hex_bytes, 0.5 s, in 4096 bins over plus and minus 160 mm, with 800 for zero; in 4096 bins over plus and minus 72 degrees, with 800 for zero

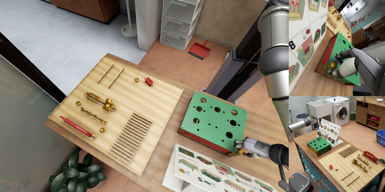R 374 628 87, 0 100 0, -74 0 67, 23, tips 12 20 105, 20 55 105, 6 55 106, -9 36 47. Base. Camera 748, -2 88 48, 100 3 0

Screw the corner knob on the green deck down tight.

8128008008037FC18DA3B80B7E98037FF8138028008368057FF7FD820800800800
